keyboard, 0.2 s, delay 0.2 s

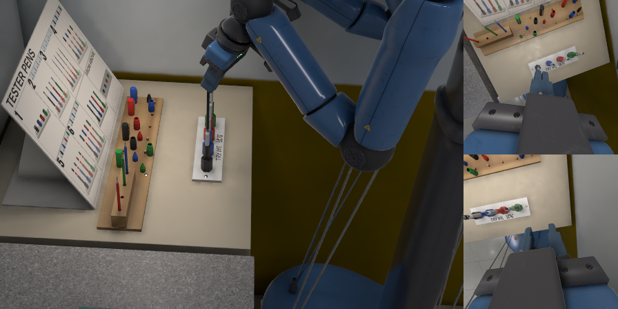R 56 901 1402, -26 96 1, 3 0 100, 30. L -4 842 1176, -31 93 20, 53 -1 85, 1. Base. Camera 1943, 3 66 75, 100 -5 0

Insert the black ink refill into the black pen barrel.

L> f3 x1
